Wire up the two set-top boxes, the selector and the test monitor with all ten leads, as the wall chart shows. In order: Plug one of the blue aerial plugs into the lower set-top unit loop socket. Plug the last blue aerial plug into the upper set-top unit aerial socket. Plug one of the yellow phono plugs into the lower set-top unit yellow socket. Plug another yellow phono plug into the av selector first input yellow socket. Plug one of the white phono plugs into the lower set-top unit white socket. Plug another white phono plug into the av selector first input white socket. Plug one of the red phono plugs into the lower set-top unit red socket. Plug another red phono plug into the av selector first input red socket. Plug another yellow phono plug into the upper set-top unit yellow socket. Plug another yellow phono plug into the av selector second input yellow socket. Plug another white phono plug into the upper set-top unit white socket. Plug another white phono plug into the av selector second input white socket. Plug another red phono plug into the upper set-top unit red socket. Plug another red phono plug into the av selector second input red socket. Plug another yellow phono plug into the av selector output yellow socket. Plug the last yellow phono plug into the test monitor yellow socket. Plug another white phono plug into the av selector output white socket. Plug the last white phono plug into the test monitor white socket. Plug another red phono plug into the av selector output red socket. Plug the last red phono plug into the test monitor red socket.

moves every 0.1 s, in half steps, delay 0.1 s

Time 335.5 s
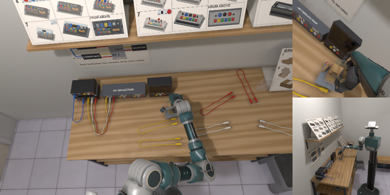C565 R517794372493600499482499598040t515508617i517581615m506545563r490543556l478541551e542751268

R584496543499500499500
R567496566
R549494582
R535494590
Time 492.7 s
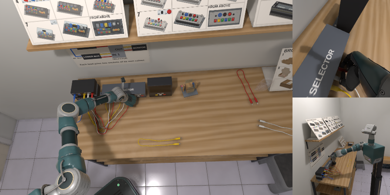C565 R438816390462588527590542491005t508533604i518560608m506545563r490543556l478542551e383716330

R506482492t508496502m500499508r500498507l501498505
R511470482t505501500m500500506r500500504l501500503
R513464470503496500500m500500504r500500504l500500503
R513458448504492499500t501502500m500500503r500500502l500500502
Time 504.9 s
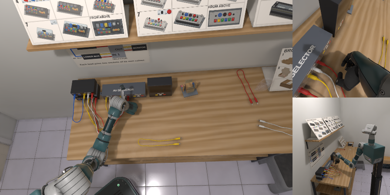C565 R441803374459588526591542500010t517529606i518565608m507543574r490541566l479540559e404772287

hold
hold
R521498481500512497500t499495500i499505499
R544498466499526493500t499490500i499510499
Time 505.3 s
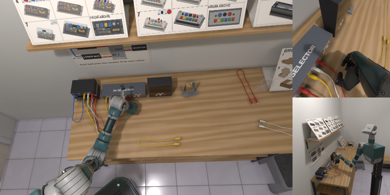C565 R441803373459588526591542500010t517529606i518565608m507543574r490541566l479540559e404772286

R568498447498542486500t498486503i498515503
R586498434495554483500t497485511i498516512
R595500426495560483500t499485515i499516517
R596500427492562483500t502485513i500513512
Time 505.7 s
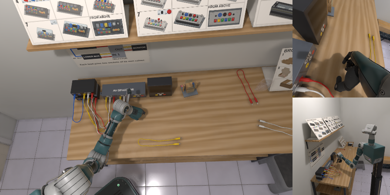C565 R458803362478591535589533469036t515512614i515584617m507543574r490541566l479540559e404774283

R596500427490562482500
R597498429488562484500e535496515
R599498427487562485500t499499501i500501500
R600498429484562488500
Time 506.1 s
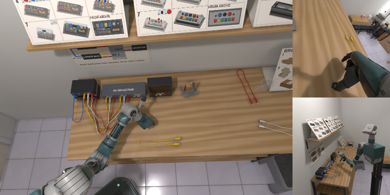C565 R479803347504595532569520431053t517500624i515594625m507543574r490541566l479540559e410773285

R597498429482560489500t498499500
R594498431482560489500e551472551
R586498437485554492500e545466556
R571496450488544495500e542464556
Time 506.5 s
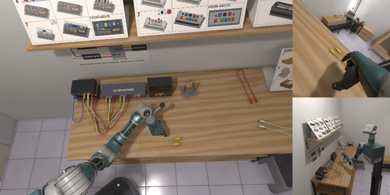C565 R500804331522596515533507406055t515499624i515594625m507543574r490541566l479540559e420768295

R552498462489532497500e542470541
R533498473493522498500
R516498485496512498500
R505498493
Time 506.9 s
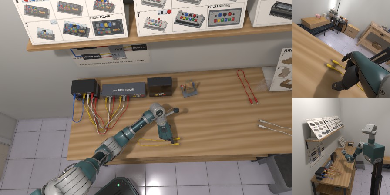C565 R511804324526597504512501401055t515499624i515594625m507543574r490541566l479540559e426764300

hold
hold
hold
hold
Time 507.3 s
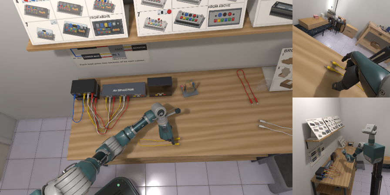C565 R511804324526597503511500401055t515499624i515594625m507543574r490541566l479540559e426764300

hold
R499500499
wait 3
R510504502504498502500
R522508507510498502500
R535514512515496502500
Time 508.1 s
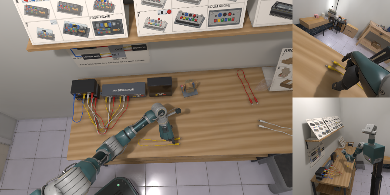C565 R513805325525597506512503401055t515499624i515594625m507543574r490541566l479540559e428763300

R537516515518496502500
R533520513517496504500
R524524508513496502500
R511524503
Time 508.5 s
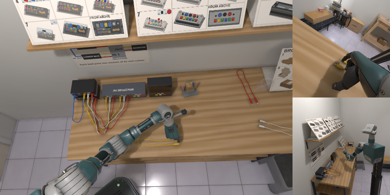C565 R520809329523596518515514402055t515499624i515594625m507543574r490541566l479540559e433761301

R504520499503500500500
R502510490
R502502482
R503500476
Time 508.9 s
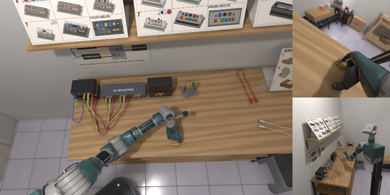C565 R521812327523596519515515402055t515499624i515594625m507543574r490541566l479540559e434762300

R502500472
R502500472
R503498476t500503500i500495500
R501500486t501506498i500490491
